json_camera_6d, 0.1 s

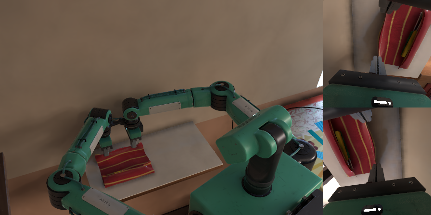R -125 163 1529, 0 76 65, -35 -61 71, 2. L -240 195 1495, 0 75 66, 35 62 -71, 2. Camera 1184, 1 -76 -65
{"right": {"position": [-0.125, 0.163, 1.529], "rotation": [-0.936, 0.227, -0.268, -0.352, -0.612, 0.708], "gripper": 0.002}, "left": {"position": [-0.240, 0.195, 1.495], "rotation": [0.936, -0.231, 0.266, 0.352, 0.615, -0.705], "gripper": 0.002}}

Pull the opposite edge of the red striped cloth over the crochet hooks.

{"right": {"position": [-0.110, 0.169, 1.484], "rotation": [-0.936, 0.229, -0.267, -0.351, -0.610, 0.710], "gripper": 0.000}, "left": {"position": [-0.228, 0.201, 1.452], "rotation": [0.936, -0.231, 0.265, 0.352, 0.612, -0.708], "gripper": 0.000}}
